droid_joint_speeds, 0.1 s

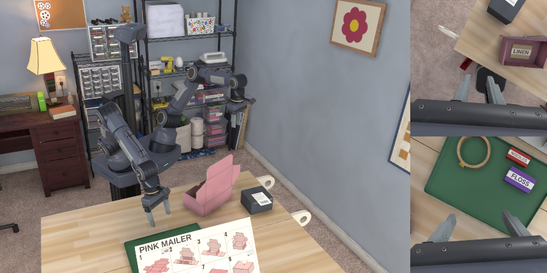R joints 6 35 -9 81 -12 47 -16, 580 -337 122, 24 3 -97, 13 -99 0, 88. L joints -9 29 2 56 -21 98 8, 532 232 347, 0 0 -100, 0 -100 0, 30. Torso joints 591. Base. Camera 1508 -1100 1120, -59 66 -46, 74 67 1

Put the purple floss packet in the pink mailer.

[0.08, 0.24, -0.18, -0.47, 0.10, -0.01, 0.45, 0.20, 0.00, 0.00, 0.00, 0.00, 0.00, 0.00, 0.00, 0.73, 0.000, 0.000, 0.000, 0.00]
